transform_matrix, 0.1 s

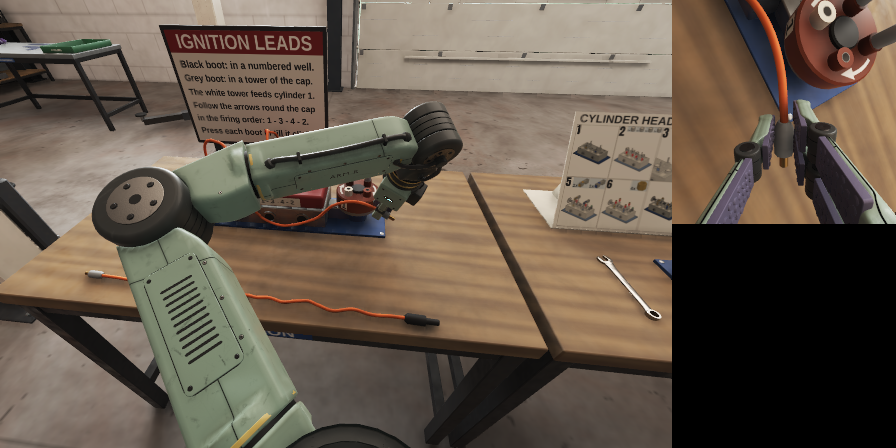R 731 -36 129, 46 18 -87, 83 -44 35, 15. Base. Camera 240 9 499, 76 8 -65, 11 -99 0
matrix: 0.321 0.829 0.458 0.731 0.882 -0.438 0.175 -0.036 0.346 0.348 -0.872 0.129; gripper: 0.015
base: 0.000 0.000 0.000

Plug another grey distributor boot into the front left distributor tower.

matrix: 0.353 0.743 0.568 0.736 0.814 -0.544 0.205 -0.023 0.461 0.390 -0.797 0.143; gripper: 0.000
